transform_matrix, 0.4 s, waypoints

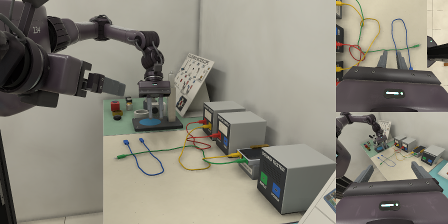R 395 -257 338, 20 92 -34, 97 -24 -7, 110. L 422 234 126, 14 -49 -86, -96 -27 0, 26. Base. Camera 590 -699 433, -13 95 -30, 99 13 0
right matrix: 0.144 0.968 0.204 0.395 0.314 -0.240 0.919 -0.257 0.938 -0.068 -0.339 0.338; gripper: 0.110
left matrix: 0.237 -0.962 0.136 0.422 -0.825 -0.274 -0.494 0.234 0.513 0.005 -0.859 0.126; gripper: 0.026
base: 0.000 0.000 0.000

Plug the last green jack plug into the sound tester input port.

right matrix: 0.144 0.968 0.204 0.395 0.314 -0.240 0.918 -0.257 0.938 -0.068 -0.339 0.338
left matrix: -0.138 -0.984 -0.115 0.387 -0.776 0.180 -0.605 0.205 0.616 0.005 -0.788 0.115
